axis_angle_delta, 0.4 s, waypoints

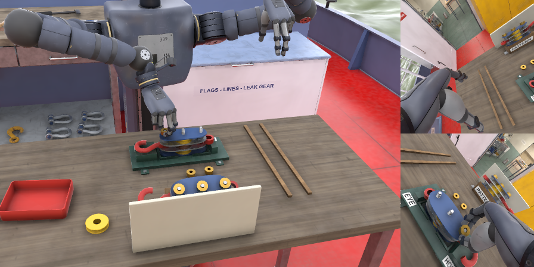R 411 -57 97, 0 -1 -100, 95 32 -1, 19, tips 15 29 124, 24 63 125, 6 63 125, -10 42 56, -22 41 51. L 406 273 332, 0 0 -100, -100 0 0, 96, tips 15 12 123, 23 -106 124, 6 -106 125, -10 -40 66, -21 -39 60. Base. Camera 1387 -341 734, -78 32 -54, 35 93 4

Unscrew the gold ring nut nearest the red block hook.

right position: 0.0 0.0 0.0; rotation: 0.01 0.01 1.00 27.3; gripper: 0.4; thumb: 0.1 1.4 -0.4; index: -0.1 -0.7 -0.2; middle: 0.0 -0.7 -0.2; ring: 0.0 0.0 0.0; little: 0.1 0.0 0.0
left position: 0.0 0.0 0.0; thumb: 0.0 0.0 0.0; index: 0.0 0.0 0.0; middle: 0.0 0.0 0.0; ring: 0.0 0.0 0.0; little: 0.0 0.0 0.0
base: 0.0 0.0 0.0
